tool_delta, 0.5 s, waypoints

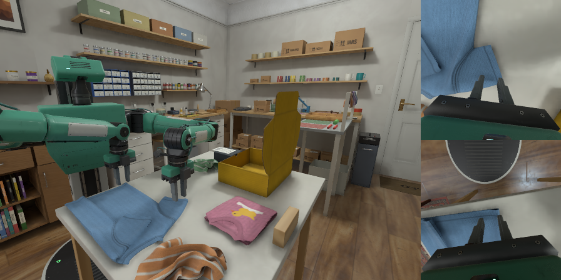R -364 366 757, 1 100 -1, 62 0 79, 30. L -111 365 635, -1 100 1, 63 0 78, 30. Base. Camera 401, 0 25 97, 100 0 0

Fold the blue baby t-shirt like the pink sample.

R501501521500500500497 L493505521500500500500 B500500500
